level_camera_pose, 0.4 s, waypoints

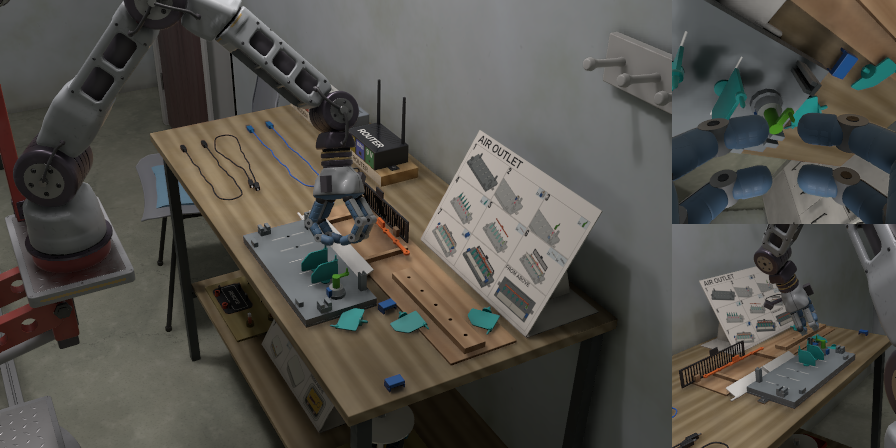R -1 872 1341, 5 88 -47, 85 -28 -44, 16, tips 18 -16 130, 18 16 130, -18 16 130, -18 -16 130. Base. Camera 980, -1 52 85, 100 1 0
R500718585505588453585472456016t500500500i500500500m500500500r500500500 B500500500

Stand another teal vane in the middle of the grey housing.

R505720575506595469551470419016t500500501i500499500
